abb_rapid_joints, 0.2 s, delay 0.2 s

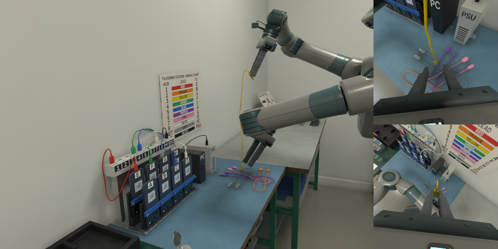R joints 113 22 -74 106 -83 94 -122, 562 4 514, 37 21 -91, 50 -87 0, 16. L joints 73 6 -98 101 -132 111 -43, 582 21 82, 42 41 -81, 68 -73 -2, 46. Torso joints 704. Base. Camera 190 1276 566, 49 -84 -21, -87 -49 -5
T_ROB_R: MoveAbsJ [113.4,21.6,-73.6,105.8,-83.1,93.8,-122.0], vmax, fine, tool0;
T_ROB_R: g_MoveTo 15.9;
T_ROB_L: MoveAbsJ [73.2,6.0,-98.0,100.9,-131.6,111.4,-43.3], vmax, fine, tool0;
T_ROB_L: g_MoveTo 45.9;
Set_torso [703.7];
Set_base [0.0,0.0,0.0];

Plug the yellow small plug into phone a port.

T_ROB_R: MoveAbsJ [113.3,21.6,-73.6,106.0,-83.2,93.8,-121.9], vmax, fine, tool0;
T_ROB_R: g_MoveTo 0.0;
T_ROB_L: MoveAbsJ [77.3,6.7,-103.5,97.5,-127.2,105.2,-40.7], vmax, fine, tool0;
Set_torso [704.9];
